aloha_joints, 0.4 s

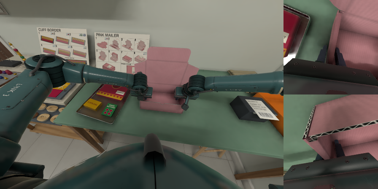R joints 99 41 -120 106 -118 56 -100, 523 -189 20, 43 -1 -90, 5 100 1, 26. L joints 88 21 -106 98 -120 69 -97, 513 38 20, 43 -3 -90, -7 -100 0, 26. Torso joints 331. Base. Head 5 46. Camera 109 7 461, 69 6 -72, 9 -100 0
[1.541, 0.365, -1.848, 1.718, -2.102, 1.200, -1.695, 0.24, 1.729, 0.721, -2.100, 1.855, -2.057, 0.984, -1.746, 0.24, 0.331, 0.000, 0.000, 0.000, 0.091, 0.800]

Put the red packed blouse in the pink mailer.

[1.652, 0.393, -1.775, 1.768, -1.983, 1.288, -1.734, 0.27, 1.860, 0.759, -2.046, 1.911, -1.918, 1.076, -1.821, 0.27, 0.331, 0.000, 0.000, 0.000, 0.091, 0.799]
